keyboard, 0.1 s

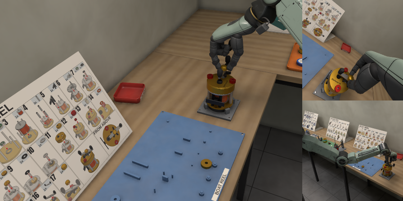R 196 484 819, -2 100 1, -86 -2 51, 7, tips 17 37 148, 22 72 150, 9 54 84, -13 50 75. Base. Camera 635, -5 60 80, 100 8 0

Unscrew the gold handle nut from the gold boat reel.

> x7 thumb -1 1 0
